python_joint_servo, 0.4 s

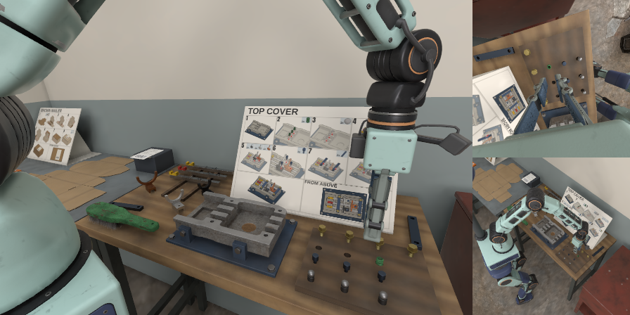R joints 19 38 -12 99 10 45 -141, 479 -238 82, -1 1 -100, -96 -26 1, 22. Torso joints 383. Base. Camera 53 -311 360, 68 64 -34, 67 -74 -6
arm.servo_j([0.332, 0.658, -0.207, 1.725, 0.177, 0.793, -2.461])
arm.gripper.move(0.022)
torso.move(0.383)
base.move(0.000, 0.000, 0.000)

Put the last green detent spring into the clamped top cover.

arm.servo_j([0.370, 0.748, -0.195, 1.681, 0.192, 0.738, -2.493])
torso.move(0.384)
